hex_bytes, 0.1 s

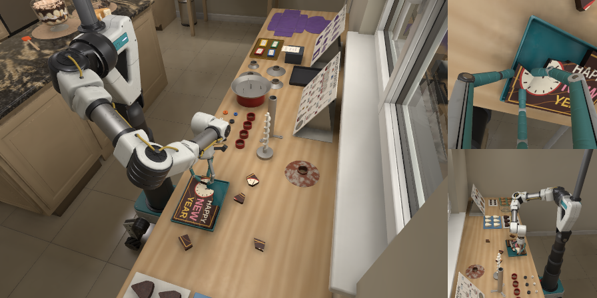R -131 971 754, -7 99 -12, -41 -14 -90, 35, tips 0 -22 199, 21 12 199, -21 12 199. Base. Camera 1002, -4 72 69, 100 5 0

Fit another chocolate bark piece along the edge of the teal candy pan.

800800800800800800E33800800800800800800800800800800800800
